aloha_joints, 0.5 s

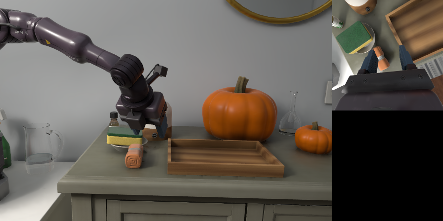R joints 23 53 4 59 38 74 76, 547 -81 92, 21 61 -77, 95 -32 0, 54. Camera 588 -704 264, -1 98 -20, 100 1 2
[0.393, 0.918, 0.070, 1.027, 0.670, 1.287, 1.322, 0.57]

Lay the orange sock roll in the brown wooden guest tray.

[0.351, 0.957, 0.070, 0.979, 0.527, 1.427, 1.135, 0.57]
